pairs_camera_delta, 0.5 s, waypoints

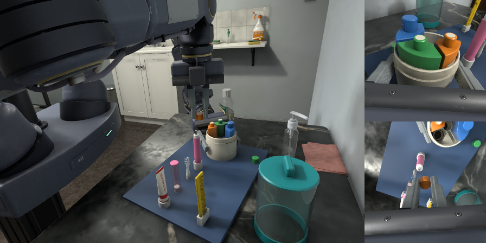R 41 -22 514, 8 91 40, 99 -4 -11, 17. L 115 64 631, 27 60 -75, -96 17 -21, 89. Base. Camera 365, -8 -91 -41

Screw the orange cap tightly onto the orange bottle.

R: position x=+21 y=-22 z=+41 rotation rx=-4.7 ry=-54.6 rz=-24.7 grip=-8 | L: position x=+0 y=+0 z=+0 rotation rx=-0.1 ry=+0.0 rz=+0.0 grip=-8 | base forward=+0 left=+0 turn_left=+0.0
